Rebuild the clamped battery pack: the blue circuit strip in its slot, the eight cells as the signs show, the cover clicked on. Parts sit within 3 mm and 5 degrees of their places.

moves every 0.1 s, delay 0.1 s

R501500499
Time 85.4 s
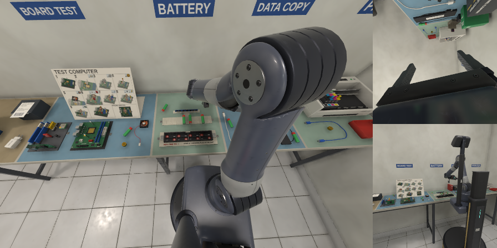C559 R565608344594534505490513599110e531529285 E505558

B495500500
B482499500
B466499500
B457499500
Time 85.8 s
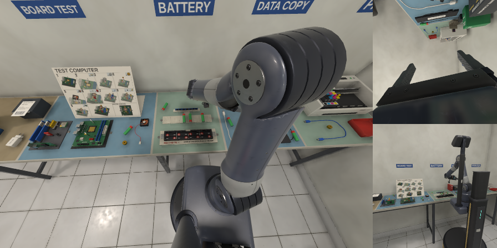C559 R565608343594534504490514599110e531529284 E505558

R500499498 B457499500
B467499500
B483499500
hold
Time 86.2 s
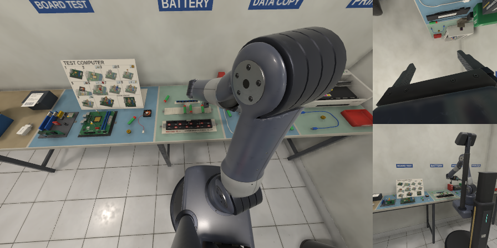C558 R565608344594534505490513599110e531529287 E505558

hold
hold
hold
hold
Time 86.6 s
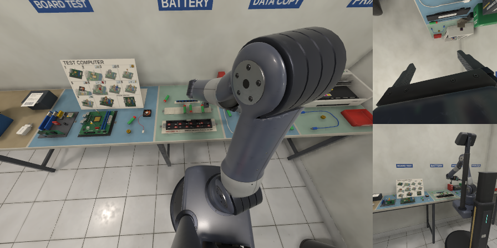C559 R565608344594534505490513599110e531529285 E505558

hold
R495508505499501505460
R488518512498502510460
R481525518497504514460
R475529521496504517460
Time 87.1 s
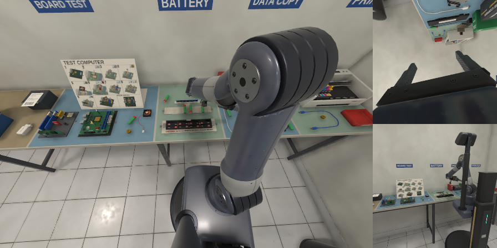C559 R562613347590543502491514599093e529531290 E505558

R472530523497504518460
R471529524498504519460
R470526525498503519460
R469524526499503519460
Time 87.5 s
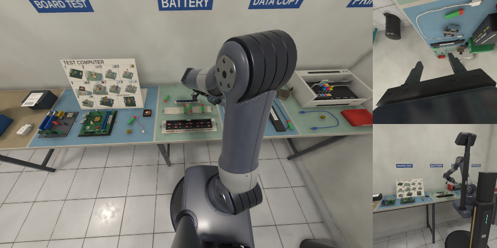C559 R549626358575565494493517598057e526536300 E505558

R468522527500503519500
R466521529500502520500
R466520529501502520500
R466520530502502519500
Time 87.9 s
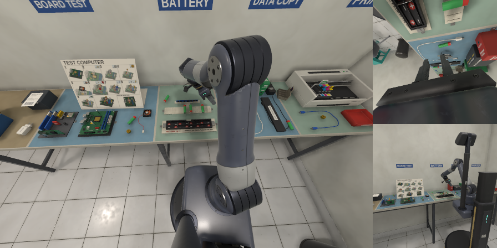C559 R534635370554584491492516598022e525542309 E505558

R465521531502502519500
R464523532503502519500
R466525533504502519500
R467527533505502519500
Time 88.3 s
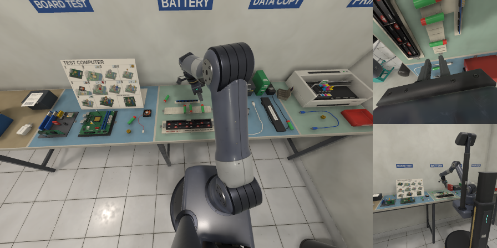C559 R519645384528596493492510599022e523551319 E505558

R470528531505502517500
R474526527504502514500
R481520520503502511500
R488514514503501508500
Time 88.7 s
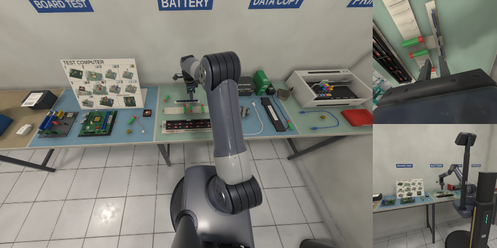C559 R506656398505600498494503600022e522560328 E505558

R495506506
hold
R501499499
hold
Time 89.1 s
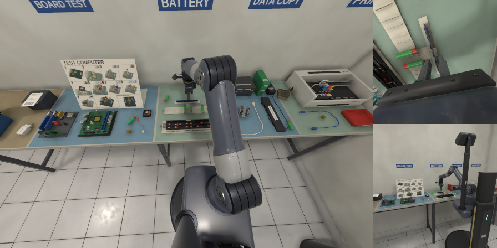C559 R504659400500600500495500600022e522562329 E505558

hold
hold
R501499498
R502498498
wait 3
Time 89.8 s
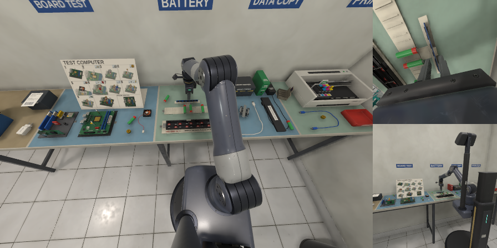C559 R504659400500600500495500600022e523561328 E505558

R497505498
R494511497501501501500
R494515497
R497514498
R500511499
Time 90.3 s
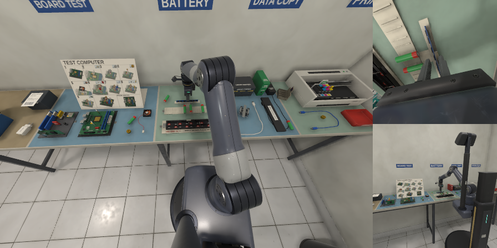C559 R502664400500600500495500600022e521564330 E505558

R501506499
R501502499
hold
R501499499500500500478
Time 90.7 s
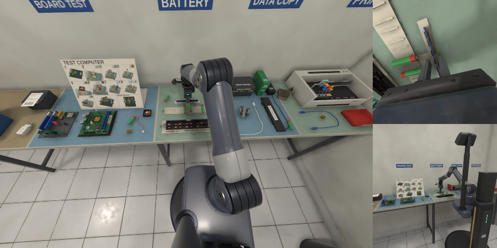C559 R502667400500600500495500600022e521565330 E505558

hold
hold
hold
hold
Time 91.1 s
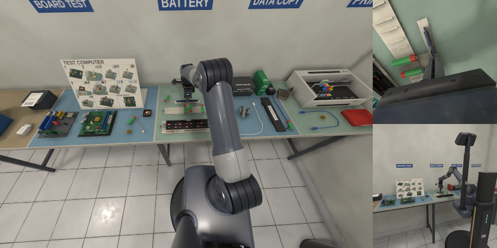C559 R502667400500600500495500600003e521565330 E505558

hold
R500491499
R500484497
R501479488
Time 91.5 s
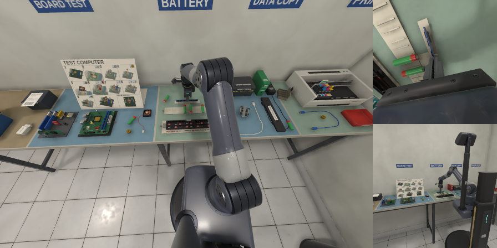C559 R502664399500600500495500600003e521563329 E505558

R502479475
R503482461
R503489452
R503496447
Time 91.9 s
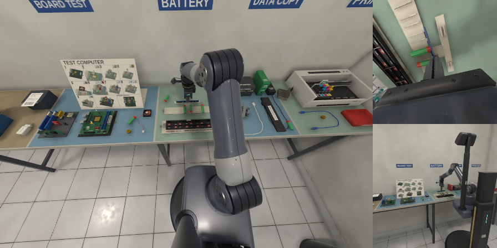C559 R502657384500600501495499600003e523550318 E505558

R504501447499499500500
R504504449
R503505453
R502504465
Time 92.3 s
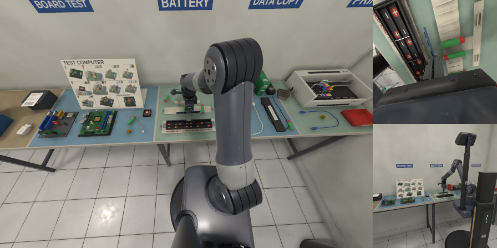C559 R504659363500600500495500600003e524541307 E505558

R502502478
R501501489
hold
hold
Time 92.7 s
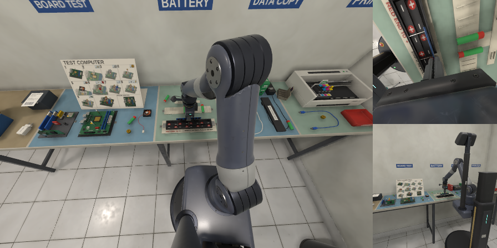C559 R504659357500600500495500600003e524539304 E505558

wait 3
R501500500
hold
hold
R500499500
hold
hold
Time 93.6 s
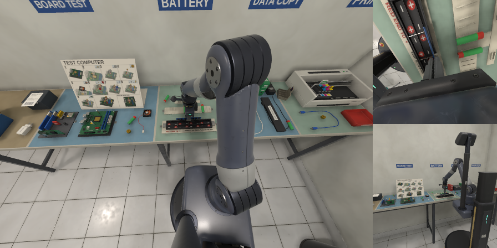C559 R504660357500600500495500600003e524539304 E505558

R501502499
R502505498500501500500
R501506498
R501506499
R501506500
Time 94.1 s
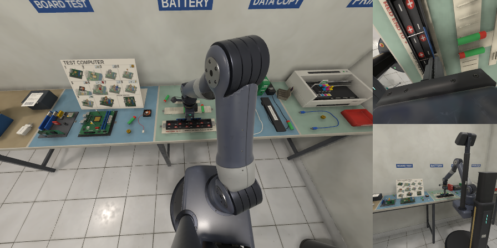C559 R504662357500600500496500600003e523540306 E505558

R501506500
R500506499
R500507499501500500500
R501508500
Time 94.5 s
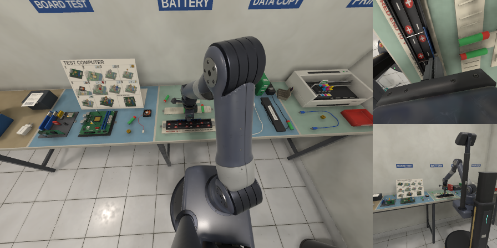C559 R504665357500600500496500600003e522541307 E505558

R501505500
R501504500
hold
hold
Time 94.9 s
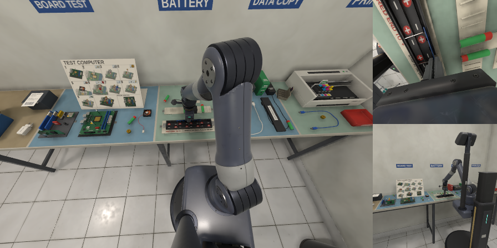C558 R504666357500600500496500600003e522542308 E505558

R501502499
R501500499500500500510
R501499499
hold
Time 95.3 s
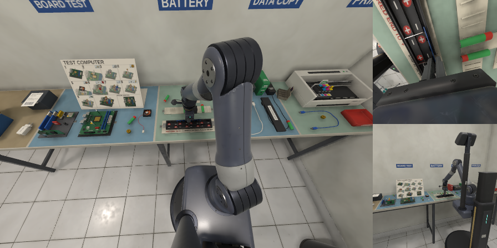C559 R504666357500600500496500600013e522542308 E505558

hold
R500498500
R500492500
R501483500500501500515
R505472500501504500500
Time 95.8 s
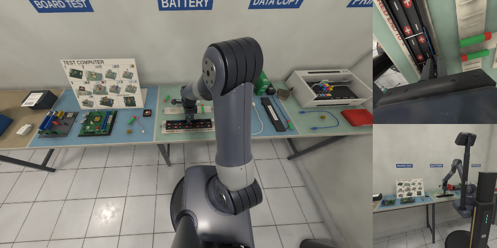C559 R504663357500600500496500600013e523540306 E505558

R509466501503508500500
R515466503504513500500
R521471504505517500500
R528481506506519501500
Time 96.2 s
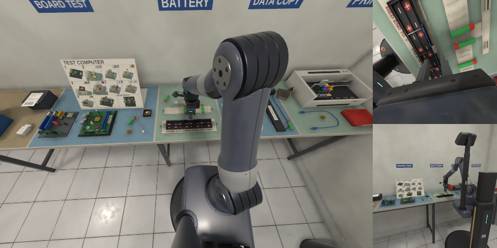C559 R509650358500600505511495599028e529534296 E505558

R535490507506519501500
R539497508505518501500
R541499508505518502500
R542499509506518502500
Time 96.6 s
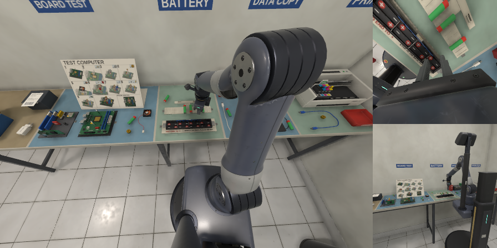C559 R523646361501599513538488592028e535532293 E505558

R542499508506518502500
R541500508506518503500
R541500508506518503500
R541499508505518503500
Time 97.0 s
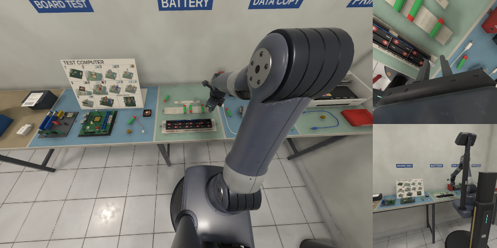C559 R541646365501598521562483577028e542531292 E505558

R540499508505517504500
R540501508506517504500
R538504507506518504500
R532512506506518505500
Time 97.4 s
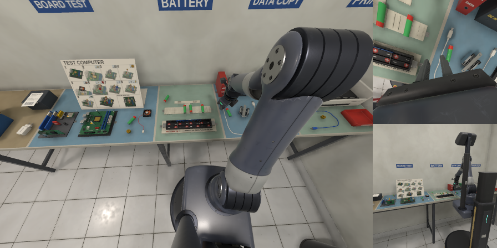C559 R558646369502596528581482556028e548532293 E505558

R527520506506517505500
R521527504506516505500
R515529503505515505500
R510524502504511504500
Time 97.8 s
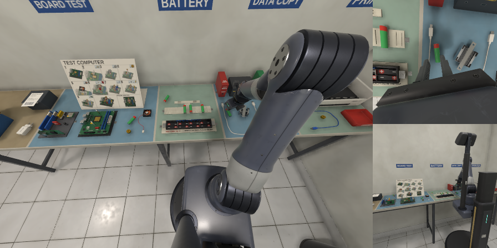C559 R569656371502593536593485532028e554537301 E505558

R506515501503507503500
R503506500
R501502499
hold
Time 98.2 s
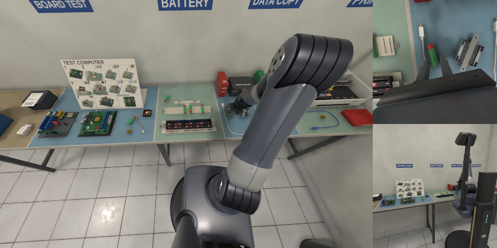C559 R571662372502592539597488523028e556539304 E505558

hold
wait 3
R499499500
hold
R500499499
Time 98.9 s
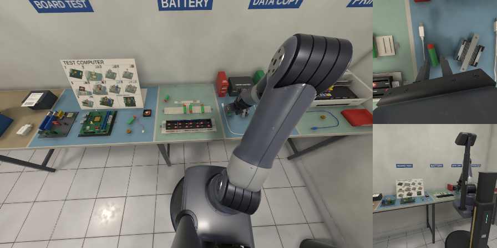C559 R571662372502592539596488523028e556539304 E505558

hold
hold
R500505499500501500500
R500511498500502500500
R500515498
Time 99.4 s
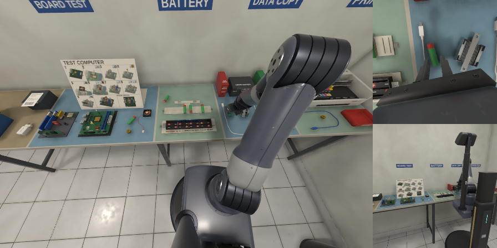C559 R571664371503592539597488522028e556540306 E505558

R500514498
R500510498
R500506498500500500484
R500503499
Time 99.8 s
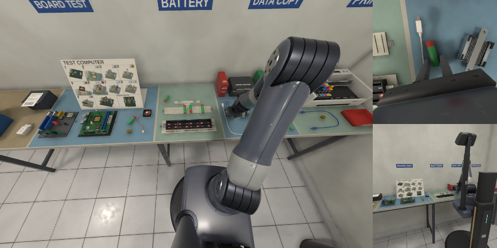C559 R571669371503592539597488522023e557542309 E505558

hold
hold
R500499500
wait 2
R500491500
R499481499500499500500
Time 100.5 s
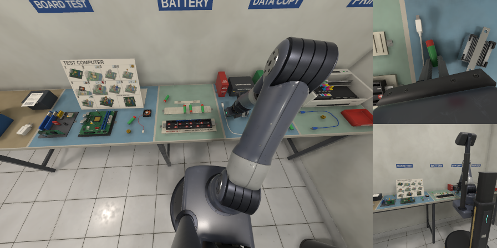C559 R571669371503592538597488522017e557541308 E505558

R496473498499494499500
R493468497499489498500
R489467496499485497500
R486469495499482496500
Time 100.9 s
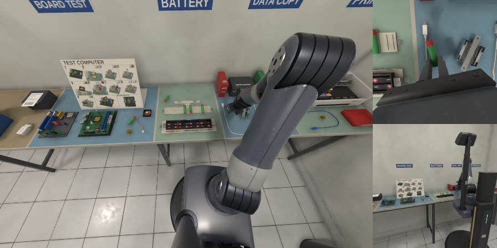C559 R569657370501593538594486532017e553535299 E505558

R482474494499481496500
R479480493499481497500
R475487491499482497500
R471493490500481497500
